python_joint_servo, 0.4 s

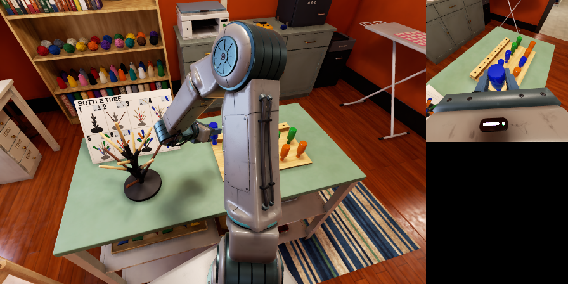R joints 31 31 40 126 86 -74 -41, 498 -170 258, 25 -83 -50, -93 -34 10, 33. Torso joints 554. Base. Head -28 46. Camera -22 112 788, 62 -33 -71, -47 -88 0
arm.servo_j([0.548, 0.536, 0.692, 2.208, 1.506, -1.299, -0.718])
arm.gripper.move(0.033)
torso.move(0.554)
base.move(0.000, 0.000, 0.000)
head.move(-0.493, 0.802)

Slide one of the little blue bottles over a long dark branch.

arm.servo_j([0.461, 0.493, 0.790, 2.053, 1.645, -1.376, -0.996])
arm.gripper.move(0.023)
torso.move(0.555)
